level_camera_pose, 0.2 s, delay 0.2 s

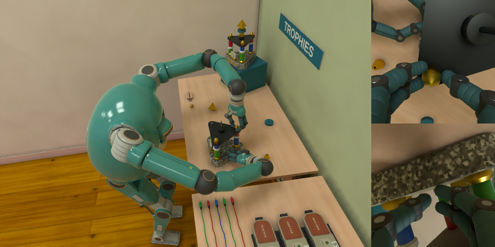R 117 997 868, -50 40 77, -86 -26 -44, 4, tips 0 -11 146, 12 10 146, -12 10 147. L 150 880 932, 0 100 1, -67 -1 74, 18, tips 0 18 146, 12 -15 147, -12 -18 147. Base. Camera 1056, -8 66 74, 99 11 0
R529749467450540577414474456004t500500500i500500500m500500500 L537720483500600501433499574018t500500500i500500500m500500500 B500500500

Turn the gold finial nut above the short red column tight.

R529751467450541576413475457001i500496499m500500499 L538720483499600500400499501029t500505500i500492500m500496500
